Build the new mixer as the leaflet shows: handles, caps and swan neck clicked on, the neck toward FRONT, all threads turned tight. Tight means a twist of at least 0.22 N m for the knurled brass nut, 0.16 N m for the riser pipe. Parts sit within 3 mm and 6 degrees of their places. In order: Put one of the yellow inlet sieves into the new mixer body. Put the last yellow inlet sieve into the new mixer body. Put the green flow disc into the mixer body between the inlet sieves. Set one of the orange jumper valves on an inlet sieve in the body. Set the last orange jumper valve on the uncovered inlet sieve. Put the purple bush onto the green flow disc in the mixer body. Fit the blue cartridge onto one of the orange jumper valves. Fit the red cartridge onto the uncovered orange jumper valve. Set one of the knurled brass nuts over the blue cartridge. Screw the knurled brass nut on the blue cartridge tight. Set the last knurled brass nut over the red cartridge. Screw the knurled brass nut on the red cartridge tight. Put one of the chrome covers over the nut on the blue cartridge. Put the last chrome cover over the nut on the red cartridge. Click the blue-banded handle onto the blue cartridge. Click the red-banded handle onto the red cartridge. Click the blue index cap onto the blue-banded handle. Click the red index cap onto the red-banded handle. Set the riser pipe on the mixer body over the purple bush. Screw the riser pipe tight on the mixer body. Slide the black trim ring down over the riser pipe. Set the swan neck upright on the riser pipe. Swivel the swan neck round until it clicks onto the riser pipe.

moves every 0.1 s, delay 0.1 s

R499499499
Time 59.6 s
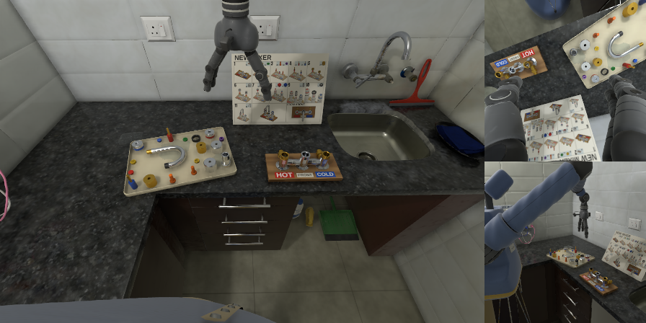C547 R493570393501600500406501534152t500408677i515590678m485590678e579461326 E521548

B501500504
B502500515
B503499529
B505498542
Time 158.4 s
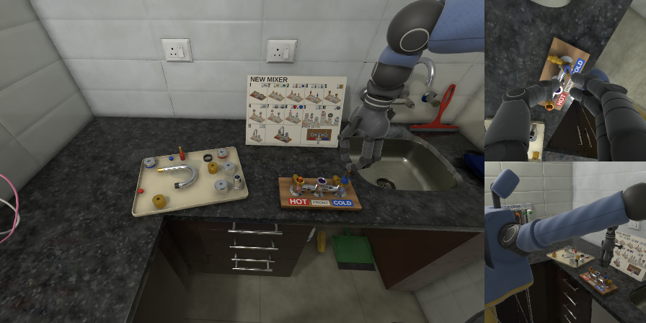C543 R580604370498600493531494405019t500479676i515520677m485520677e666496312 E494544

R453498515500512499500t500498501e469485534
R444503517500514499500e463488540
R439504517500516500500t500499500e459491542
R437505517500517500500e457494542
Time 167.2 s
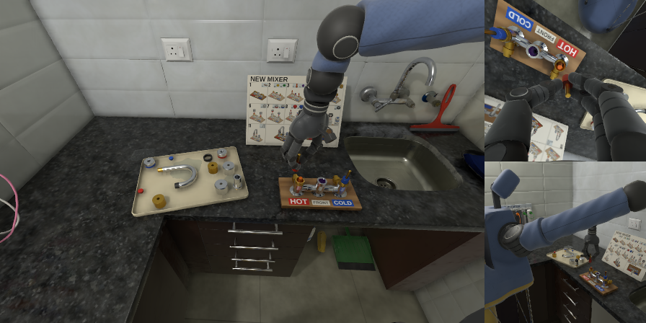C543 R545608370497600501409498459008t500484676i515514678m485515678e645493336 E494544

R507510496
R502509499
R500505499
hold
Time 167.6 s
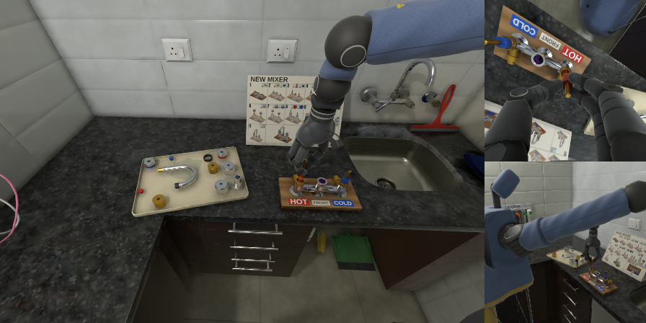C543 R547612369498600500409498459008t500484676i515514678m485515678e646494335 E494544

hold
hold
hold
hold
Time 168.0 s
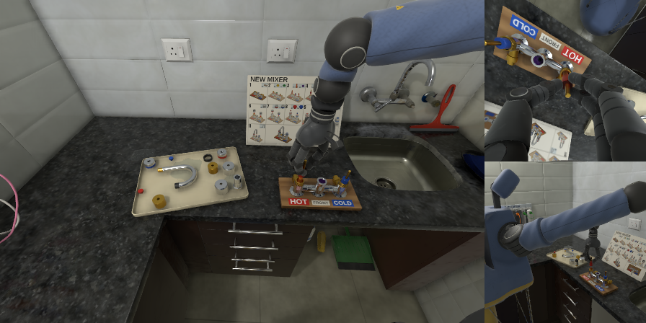C543 R547612369498600500409498459008t500484676i515514678m485515678e646494336 E494544

hold
hold
R498498500
hold
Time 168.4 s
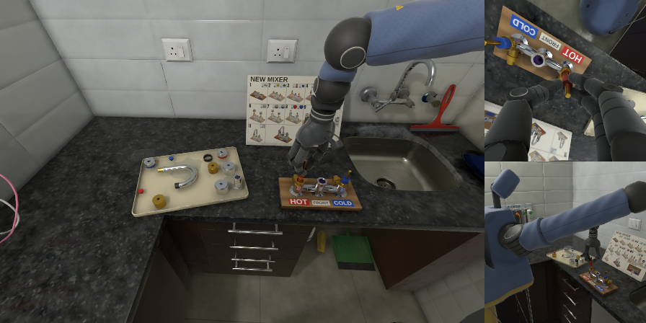C543 R547612369498600500409498459008t500484676i515514678m485515678e646494336 E494544

hold
hold
hold
hold
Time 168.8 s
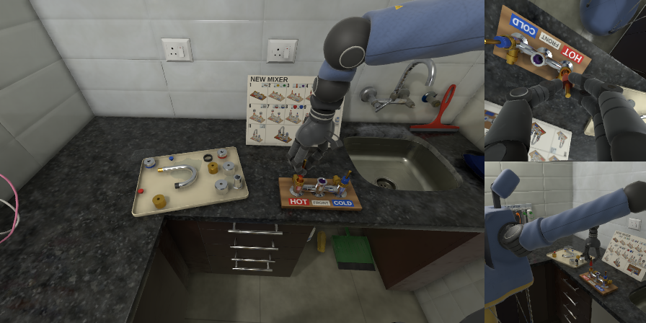C543 R547612369498600500409498459008t500484676i515514678m485515678e646494336 E494544

hold
R500503499
R501508499
R500508499
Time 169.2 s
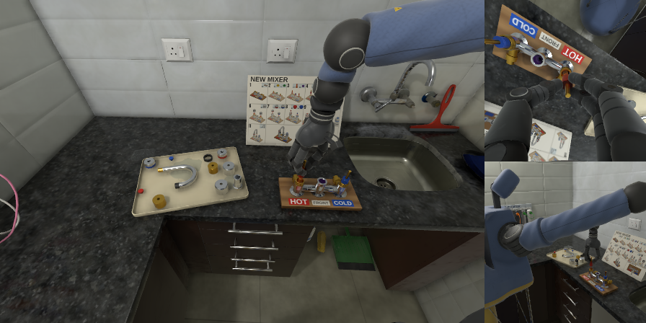C543 R547613369498600500409498459008t500484676i515514678m485515678e646495336 E494544

R499506499
R499506498
R499505498
R499502499
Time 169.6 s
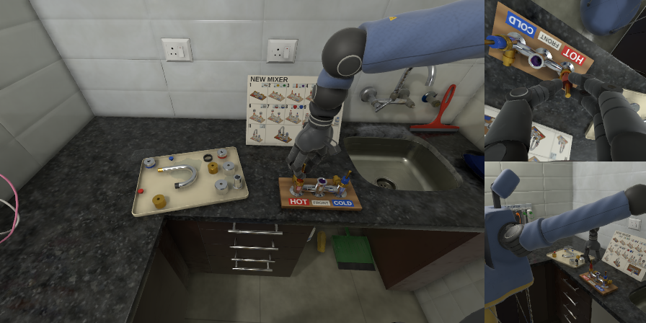C543 R547617369498600500409498459008t500484676i515514678m485515678e646497337 E494544

hold
hold
R499503499t500515493i500488495m500486494
R499508499t500525487i500480491m500478490
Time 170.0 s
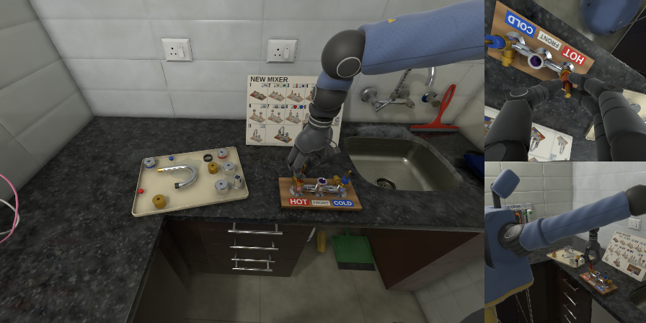C543 R547618369498600500409498459008t500484676i515514677m485515678e646498338 E494544

R499510499t500532482i500475488m500473486e501506502
R499509499e500505502
R499510498e502507502
R500513498i500478490m500473487e502509503
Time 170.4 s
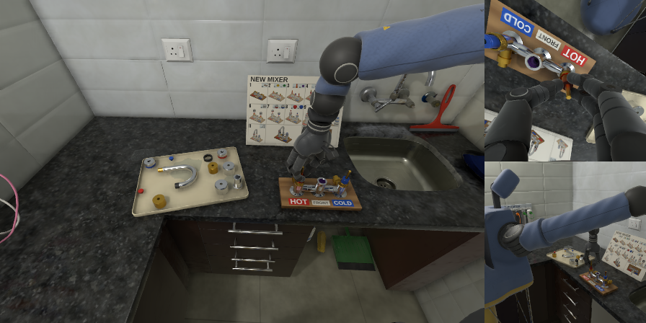C543 R547621369498600500409498459005t500486675i515512676m485514677e645499339 E494544

R500513499
R500515499i500477489m500474488
R499514498
R499514498
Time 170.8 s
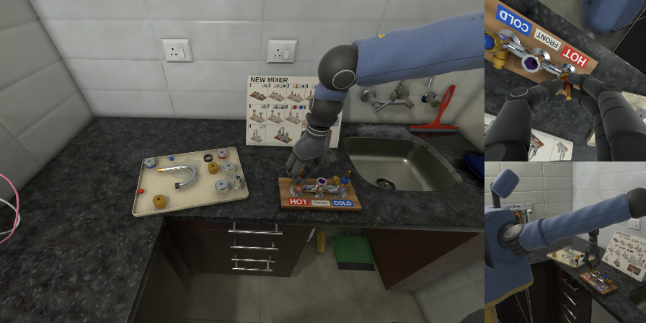C543 R547624370498600500409498459004t500486675i515512676m485514677e645501340 E494544

hold
hold
hold
R500509499
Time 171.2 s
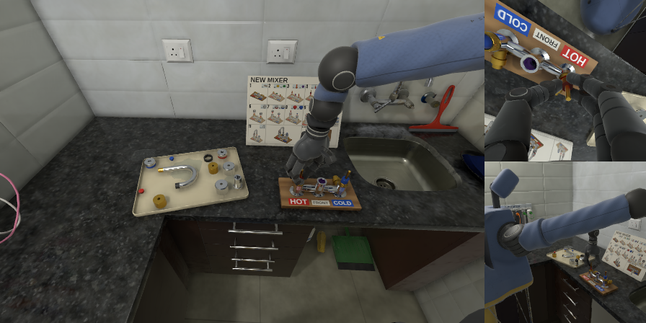C543 R547625370497600500409498459004t500485675i515511675m485513676e646502341 E494544

R500505499
R500501499
R500499498t500524488i500483493m500481493
R500498498t500509497i500494498m500493498
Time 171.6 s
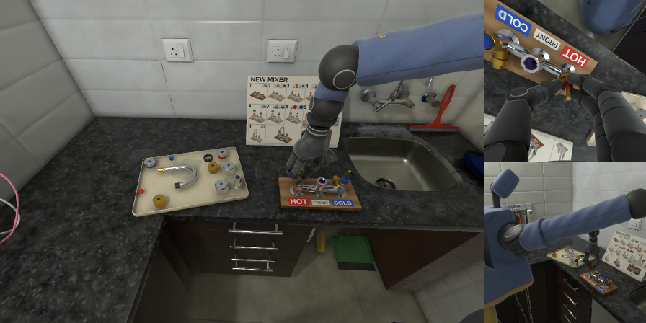C543 R547624369497600500409498459005t500485675i515511676m485514677e646501340 E494544

Rt500499500i500501500m500500499
Rt500498500i500502500m500501499
R499500499t500497499i500503499m500502499
hold
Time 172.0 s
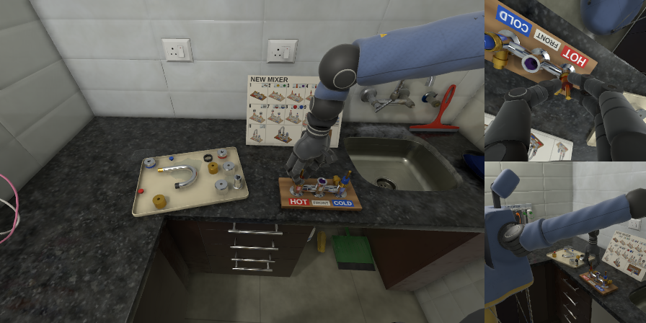C543 R547624369498600500409498459010t500482676i515513676m485516677e646501339 E494544

Ri500502500
hold
R499498499
R499494499
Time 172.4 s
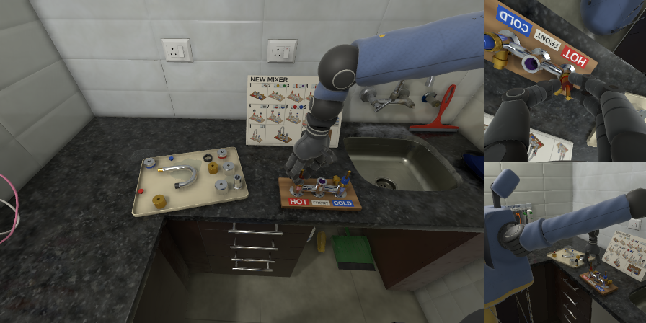C543 R547624369498600500409498459012t500481675i515515675m485517676e645501340 E494544

R499487499
R499476499i500501500e502488491
R497467499i500501500e503482488
R491468501500497500500t500498501i500503501m500502501
